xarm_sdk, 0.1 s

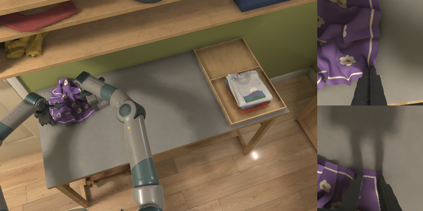R 785 -115 817, 0 0 -100, -99 -14 0, 30. L 753 125 813, 5 0 -100, -100 1 -5, 2. Base. Camera -59 -235 2191, 47 -14 -87, -30 -95 -1
right.set_servo_cartesian([784.8, -115.5, 817.2, 179.9, 0.2, -82.2])
right.set_gripper_position(200)
left.set_servo_cartesian([753.2, 125.0, 813.4, -177.4, 0.0, -90.7])
left.set_gripper_position(15)
base.move(0.0, 0.0, 0.0)

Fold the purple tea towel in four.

right.set_servo_cartesian([785.4, -115.5, 815.4, 179.9, 0.1, -82.0])
left.set_servo_cartesian([754.0, 125.4, 809.1, -177.3, 0.1, -90.7])
left.set_gripper_position(27)
